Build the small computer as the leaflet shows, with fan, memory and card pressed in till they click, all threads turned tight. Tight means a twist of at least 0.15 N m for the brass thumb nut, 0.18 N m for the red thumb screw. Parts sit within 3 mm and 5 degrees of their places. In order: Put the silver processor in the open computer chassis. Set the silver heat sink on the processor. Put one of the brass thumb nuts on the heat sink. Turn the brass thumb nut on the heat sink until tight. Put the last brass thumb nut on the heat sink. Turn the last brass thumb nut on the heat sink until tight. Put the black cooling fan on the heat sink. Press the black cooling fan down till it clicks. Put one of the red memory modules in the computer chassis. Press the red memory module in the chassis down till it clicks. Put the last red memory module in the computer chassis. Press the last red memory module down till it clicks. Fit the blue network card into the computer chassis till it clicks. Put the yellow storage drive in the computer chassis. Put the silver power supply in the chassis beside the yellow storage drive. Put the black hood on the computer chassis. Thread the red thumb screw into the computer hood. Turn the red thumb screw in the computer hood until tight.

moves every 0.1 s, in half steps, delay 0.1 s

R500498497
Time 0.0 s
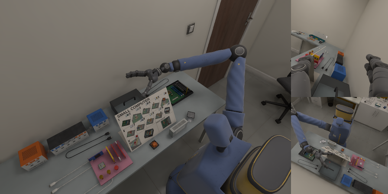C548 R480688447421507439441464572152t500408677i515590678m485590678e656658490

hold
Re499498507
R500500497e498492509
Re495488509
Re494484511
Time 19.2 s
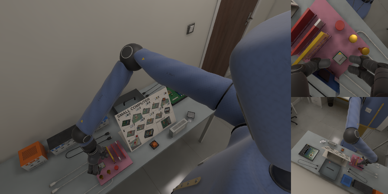C548 R424754339503600496477496403045t500465659i515533660m485533660e485600399

R498524499
R498524499
R501520498
R501514498
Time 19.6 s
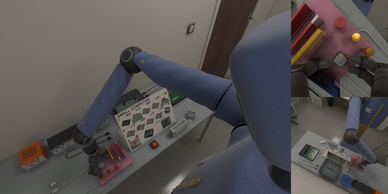C548 R423759339503600495477496403045t500465659i515533660m485533660e485604398

R501506498
hold
hold
Rt500503500i500496500m500495500
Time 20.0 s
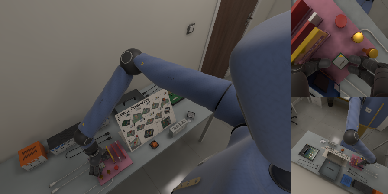C548 R423761339503600496477496403045t500465659i515533660m485533660e485606398

hold
Rt500504500i500496500m500495500
Rt500505500i500496500m500496500
Rt500502499i500499500m500499499
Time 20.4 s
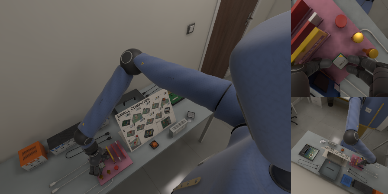C548 R423761339503600496477496403037t500469659i515529660m485529660e485606398

Rt500502499i500499500m500499499
R500500497
Rm500499500
Ri500499500
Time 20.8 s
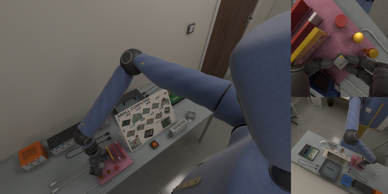C548 R423762339503600496477496403035t500471658i515528660m485528660e485606398

hold
Rt500502500i500498500m500498500
R500490497i500498499
R500472497
R501452498i500498499e502462504
R501436498
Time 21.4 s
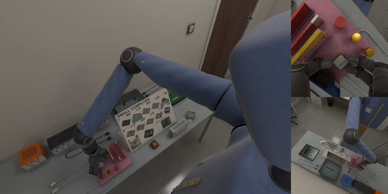C548 R423759339502600496477496403035t500471659i515528660m485527660e485604398

R500420497
R498408496t500503499m500498499
R499398504i500497499m500497499e514428509
R499396517500504497500e523426516
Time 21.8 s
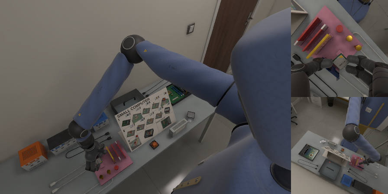C548 R423740339502600496477496403034t500471659i515528660m485527660e487592401

R500404541500510497500e534436525
R501424568501512498500e542446531
R504448591501514498500
R502468602501516498500
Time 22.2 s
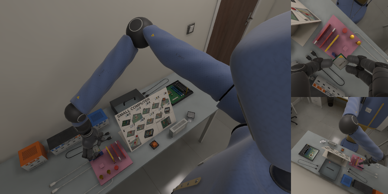C548 R423721351502600496470497405034t500471659i515528660m485527660e495576406

R504484606500518500500
R507494609501520498500e544504538
R513500608501520498500e540502533
R518500605503520500500e545502534
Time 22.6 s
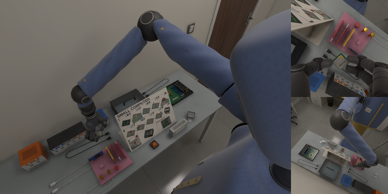C548 R424719375503600496457497410034t500471659i515528660m485527660e506574415

R528500602503522500500e548510536
R535498600503524500500e552508537
R540500600503524500500e555510537
R546500599503524500500e555510534
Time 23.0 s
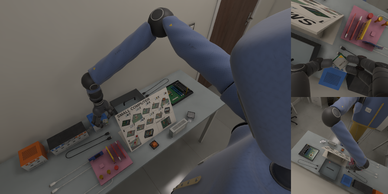C548 R430719398502600497442498419034t500471659i515528660m485527660e517574424

R550500594503524500500e556508533
R552498594503526500500e559508532
R558500591501526498500e562512532
R559500589501526498500e569528535
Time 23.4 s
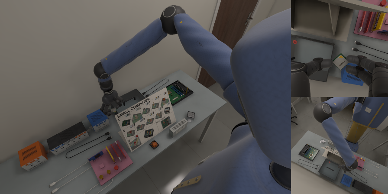C548 R441720420502600497427499431034t500471659i515528660m485527660e531575432

R562500586503526500500e578538537
R566500587503528500500
R566500584503528500500
R566498584503528500500e557508518
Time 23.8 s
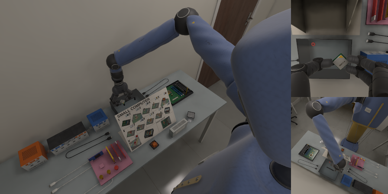C548 R455720440501600497415500448034t500471659i515528660m485527660e547580440

R568498581503526500500
R569498580503526500500
R574500581501526498500
R576500577501526498500e555510511
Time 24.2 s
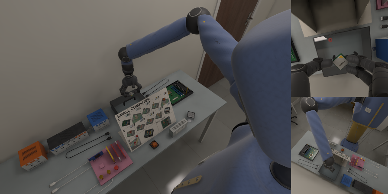C548 R470721459501600498406500466034t500471659i515528660m485527660e562582444

R577498573503526500500e561512511
R578496569503526500500e570536513
R584498568503524500500e574536511
R588500566503524500500e565522506
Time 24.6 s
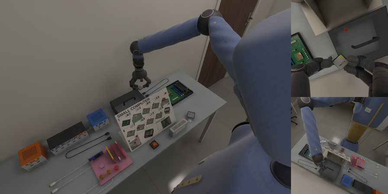C548 R487721476501600499401501486034t500471659i515528660m485527660e578585447

R591500559501522498500e564512503
R594498553500522500500e566512502
R597496545502522501500e568506499
R601498538503520500500
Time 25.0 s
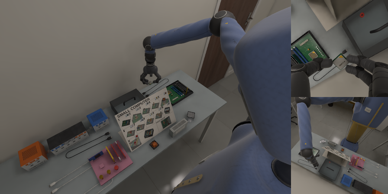C548 R507722490500600499400500503034t500471659i515528660m485527660e594588448

R603502532501518498500
R603506529501518498500
R599522527501518498500e560516492
R595538526500516500500e552524493
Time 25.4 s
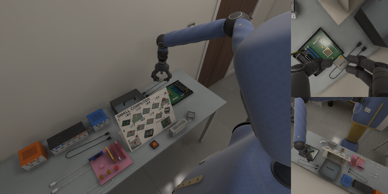C548 R529723498501600500402501517034t500471659i515528660m485527660e612589447

R576558521500512500500e531534497
R551582513501510498500
R527592504
R508584499
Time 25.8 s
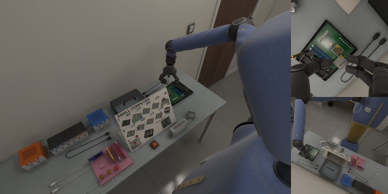C548 R544739503501600499403501526034t500471659i515528660m485527660e619596446

R503570497e476542501
R500550497e477534502
R500526497e483522502
R501508496502500501500
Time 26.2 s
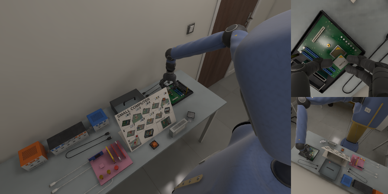C548 R545754503501600499403501526034t500471659i515528660m485527660e615604447

hold
hold
hold
hold
R500496497
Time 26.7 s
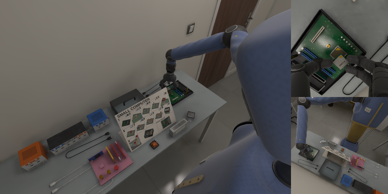C548 R545754503501600500403501526034t500471659i515528660m485527660e615605446

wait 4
R500494497
hold
hold
hold
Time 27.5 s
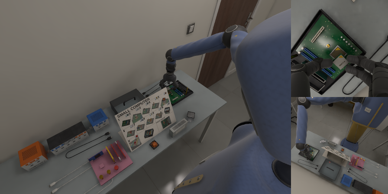C548 R545754503500600500403500526034t500471659i515528660m485527660e615605446

R503504490500496500500
R505512484497492500500
R507514482497492500500
R504514485500492500500e497522500
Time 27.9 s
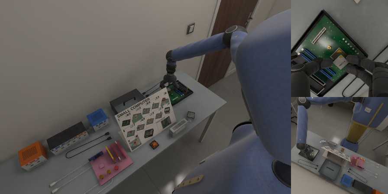C548 R545756501500600499403501523034t500471659i515528660m485527660e616605446

R503516490500494500500e498530499
R502514491e500530497
R499506494
hold
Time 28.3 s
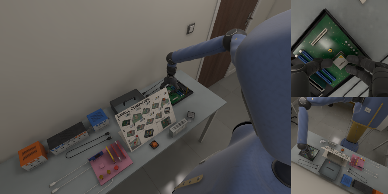C548 R546760500500600498402501519034t500471659i515528660m485527660e617609446

hold
hold
hold
R501498498502498501500
R501500498503498500500
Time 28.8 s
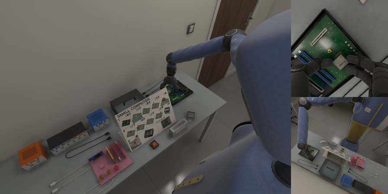C548 R546760500500600499402500519034t500471659i515528660m485527660e617610446

R501502498503498500500
R500502497
R501502496
hold
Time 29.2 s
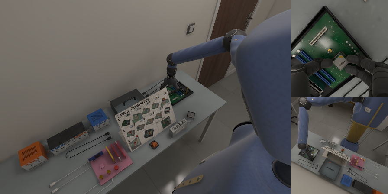C548 R546761500500600500402500518034t500471659i515528660m485527660e617610446

hold
Rt500502500i500499500m500499500
Rt500500499i500499500m500499500
Rt500498500i500502500m500502500
Rt500497500i500503500m500503500
Rt500497500i500504500m500504500
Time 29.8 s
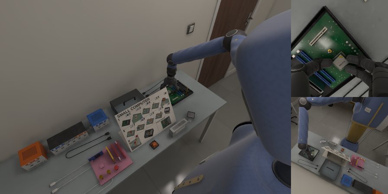C548 R546762500500600500402500518035t500470658i515528660m485527660e617610446

hold
Rt500498500
Ri500502500m500502500
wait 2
Ri500501501m500501501
hold
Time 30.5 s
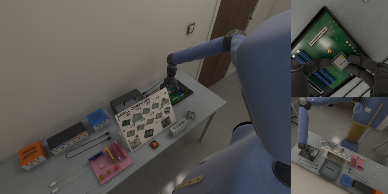C548 R546762500500600500402500518042t500466658i515532659m485531659e617610446

hold
R500480497
R498464499
R500456497i500499500
R501460496
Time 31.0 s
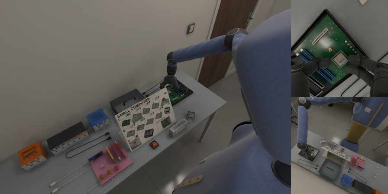C548 R546757500500600500402500518043t500466658i515532660m485532660e619609446

R500472497
Rt500501500
hold
hold
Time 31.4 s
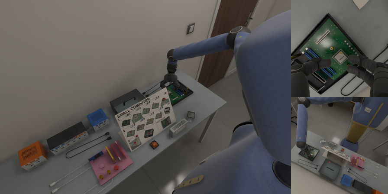C548 R546753500500600500402500518042t500467658i515531660m485532660e621606445

Ri500501500
Rt500493507i500507507m500507507
Rt500478517i500525517m500525517
Rt500456519i500545518m500545518
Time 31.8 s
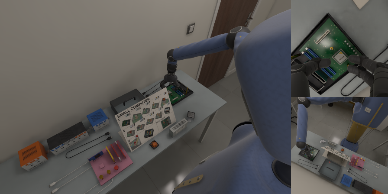C548 R546753500500600500402500518050t500463663i515536664m485536664e621606445

Rt500456512i500549510m500549510
Rt500464502
Rt500481497i500516498m500515498
Rm500504499
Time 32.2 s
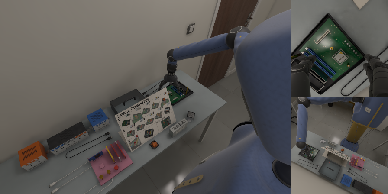C548 R546753500500600500402500518152t500413678i515588679m485588679e621606445

hold
R501494496t500504500i500496500m500496500
R507482482504500501500t500513500i500488500m500488500
R516470464510502503500i500488500
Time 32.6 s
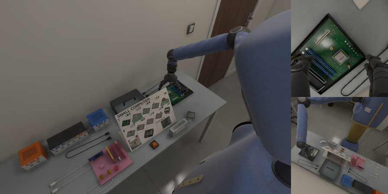C548 R546752499500600500402500518152t500411677i515588678m485587679e621606445

R532468438519502505500t500510500i500489500m500490500e584482478
R544472414527502504500t500506500i500489500m500489500
R548478403532504505500t500506500i500489500m500489500
R548484400533506506500t500506500i500489500m500489500
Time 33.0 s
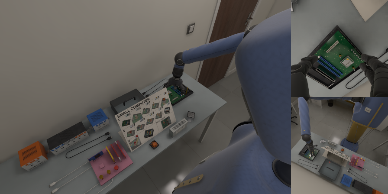C548 R554747485497598517402494519125t500425677i515572678m485572679e640602440

R548486400533506504500t500507500i500489500m500489500e588506458
R548488400528506500500t500507500i500488500m500489500e569506466
R545490400519506495500t500507500i500488500m500489500e551520472
R548492400510508490500t500508500i500488500m500489500e532522482
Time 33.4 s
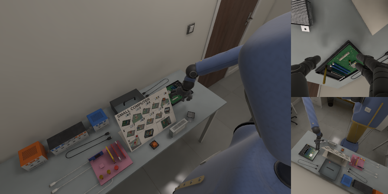C548 R565744465496592539403487521103t500433677i515558678m485559678e660603431

R548494403503508487500t500509500i500495500m500489500
R544492407500508484500t500509500i500495500m500496500
R541494418499508486500t500509500i500496500m500496500
R534494430497506487500t500509500
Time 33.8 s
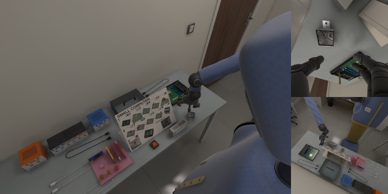C548 R576742445506590542404494526084t500443677i515550678m485549678e663607429

R527496447498504490500t500498500i500499500m500499500e484500510
R519496464498504493500t500507499i500492499m500492499
R508496481498502496500t500503500i500499500m500499500
hold
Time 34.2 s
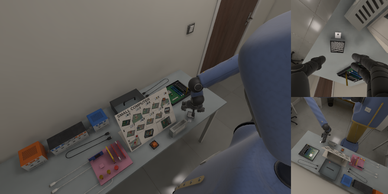C548 R581741435511590541404499529073t500449677i515544678m485544678e660607431

Rt500502500m500503500
hold
hold
R504510495
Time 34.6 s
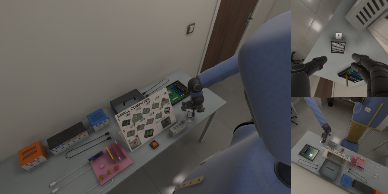C548 R581742435512590541404499529072t500452677i515546678m485546678e659607431

R507526495
R508542493
R508552493498500499500
R504550495
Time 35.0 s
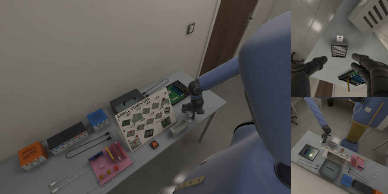C548 R582748434512590541404500529072t500452677i515546678m485547678e658610432

R501544496e505528494
R500532497e510526490
R501520496
R498508496
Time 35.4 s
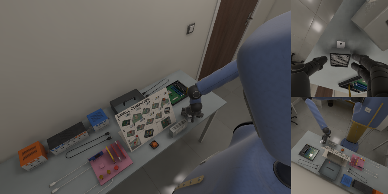C548 R583759434513591540404501529072t500452677i515546678m485547678e657616432

hold
hold
R500496497
Rt500504500i500496500m500496500
Rt500512500i500488500m500488500
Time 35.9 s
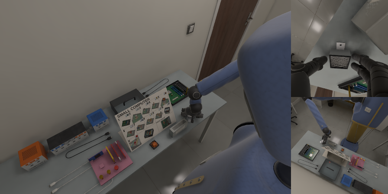C548 R583760434513591540404500529072t500452677i515546678m485547678e657616432

Rt500512500i500488500m500488500
Rt500507500i500494500m500493500
Rt500505499i500496499m500497499
Rt500514496i500490497m500491498
Rt500523493i500483496m500484496
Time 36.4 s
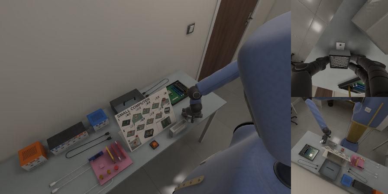C548 R583760434512591540404500529053t500462677i515537678m485537678e657616432

Rt500523493i500482496m500483496
Rt500525492i500479495m500480495
Rt500524493
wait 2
R495480503
R489464514500496500500
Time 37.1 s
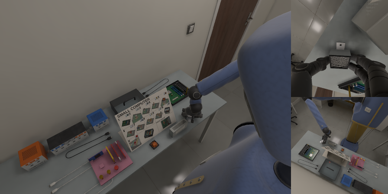C548 R583760434512591540404500529050t500464676i515536678m485536678e657616432

R478458536497488500500
R468460559496480499500
R460466571496474499500
R458472574497470500500e518480491
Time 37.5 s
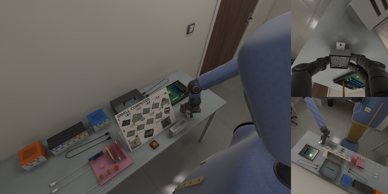C548 R580753440510591540403501523050t500464676i515536678m485536678e660612430

R459476572499468502500e518480491
R460480568499466502500e516484493
R464482563499466502500
R465484562499466502500
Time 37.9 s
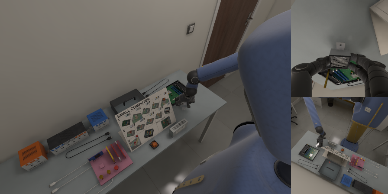C548 R569748458500592538400502496050t500464676i515536678m485536678e662608430

R467484563500468503500
R465484565502468504500
R464486563503466503500
R461486567503466503500e487496507
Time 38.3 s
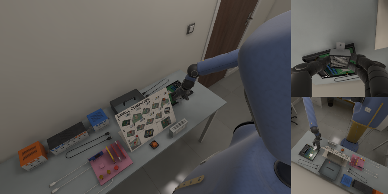C548 R562746471491593537403501475050t500464676i515536678m485536678e663607429

R459488572504468501500e476496514
R458492577504470501500e468500518
R460498571503474503500e465504518
R465506562505480504500e466510516
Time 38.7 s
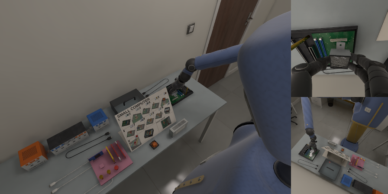C548 R551744489480592535414501449050t500464676i515536678m485536678e658606432

R480514538504488501500
R490518515
R496512502
hold
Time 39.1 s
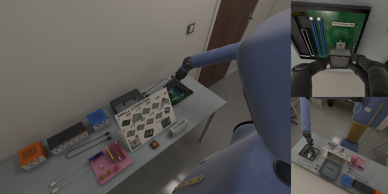C548 R546747499476591534420501440050t500464676i515536678m485536678e652608435

R501496496502500501500
hold
hold
hold
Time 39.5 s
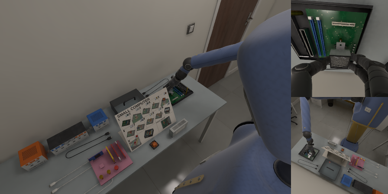C548 R546748499475591534420501441050t500464676i515536678m485536678e652608435

hold
R500500497
R501502498499500502500
R501504498
R500504497
